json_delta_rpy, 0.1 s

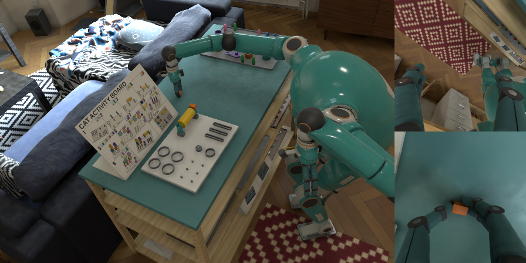R 648 -344 818, 0 -2 -100, -2 -100 2, 22, tips 0 -23 146, 12 12 147, -12 20 147. L 241 378 1007, 0 0 -100, 0 -100 0, 126, tips 0 75 145, 12 -74 147, -12 -74 147. Base. Camera 495 1008 1923, 5 -69 -72, -99 8 -14

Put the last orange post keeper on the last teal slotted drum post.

{"right": {"position": {"x": 0.4, "y": 0.2, "z": 7.4}, "rotation": {"roll": 0.1, "pitch": 0.2, "yaw": 0.0}, "grip": 0.15, "index": {"index_x": 0.0, "index_y": -1.7, "index_z": 0.0}}}
